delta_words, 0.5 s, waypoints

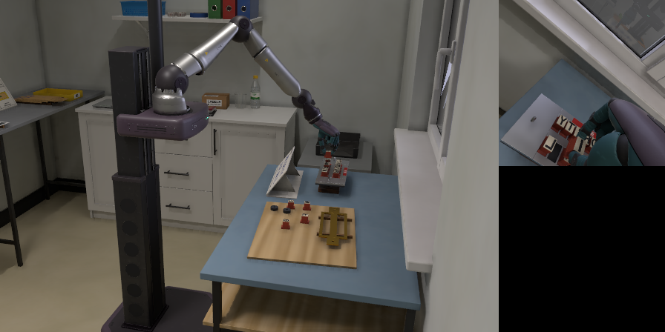R 319 627 1924, 0 100 0, 97 0 -23, 6, tips 16 33 124, 16 62 125, 7 45 63, -10 43 56, -22 42 50. Base. Camera 750, 0 34 94, 100 -1 0

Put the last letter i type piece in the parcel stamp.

R right 2 down 13 away 11 tipaway 0 close 6t502513496i501488496m500500500r500500500l500500500 B500500500
